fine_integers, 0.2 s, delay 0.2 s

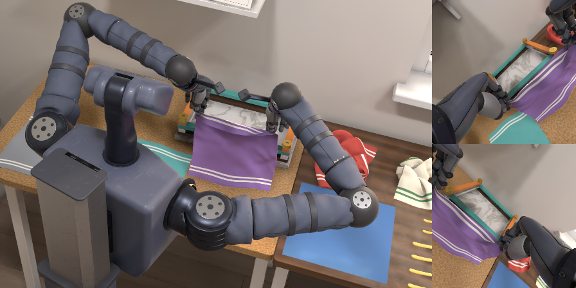R 498 -162 993, 0 0 -100, 91 42 0, 0, tips 15 44 122, 22 47 125, 5 49 126, -13 47 122, -28 49 109. L 445 34 994, 0 0 -100, -100 -8 0, 0, tips 16 -34 124, 20 -47 125, 3 -45 125, -12 -47 122, -28 -49 109. Base. Camera -729 -630 2144, 65 33 -69, 52 -85 8
49758,-16221,99263,16850,26503,-7,0,1452,4359,12212,2195,4735,12469,487,4876,12578,-1282,4697,12174,-2767,4884,10905,44541,3390,99382,23112,-21250,-26,0,1594,-3393,12353,2017,-4720,12455,338,-4494,12459,-1248,-4712,12196,-2779,-4863,10897,0,0,0

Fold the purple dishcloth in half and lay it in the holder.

50207,-15104,102447,16847,26492,-8,0,1850,6475,11172,1869,3251,11738,502,3916,12067,-1282,4694,12176,-2774,4924,10927,45024,4428,102483,23115,-21259,-48,0,1826,-5805,11325,1937,-3220,11761,476,-3892,12109,-1248,-4706,12196,-2769,-4860,10898,-2,0,-3
